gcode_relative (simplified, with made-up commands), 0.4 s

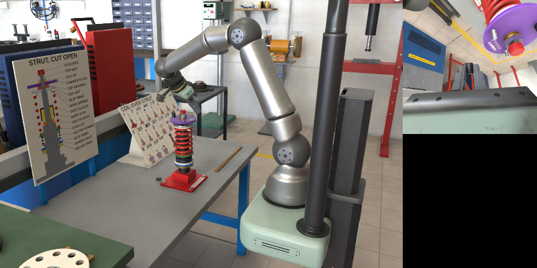R 470 -196 1081, -32 -50 -80, 84 -55 0, 14. Base. Camera -179 1057 1483, 42 -84 -34, -89 -45 -1

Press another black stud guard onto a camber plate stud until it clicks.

G91 G1 X45.6 Y6.3 Z-2.2 A-13.5 B8.8 C1.0 S0.0
